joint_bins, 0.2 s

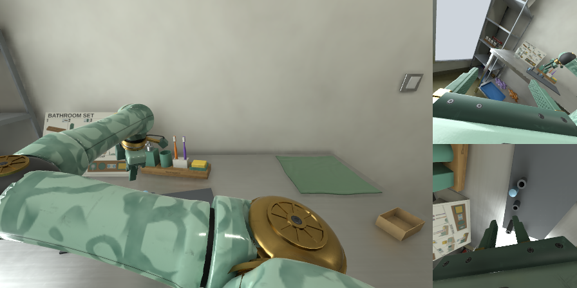R joints 111 -15 89 99 69 101 14, 520 -496 137, 37 -12 -92, -70 62 -36, 33. L joints -18 38 61 130 -83 78 -48, 365 381 193, 74 -66 -12, -62 -74 27, 110. Torso joints 275. Base. Head -75 23. Camera 117 -89 446, 24 -89 -38, -96 -26 0

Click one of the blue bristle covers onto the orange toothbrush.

120 117 128 129 138 130 165 76 128 128 128 128 128 128 128 255 128 128 128 128 128 128
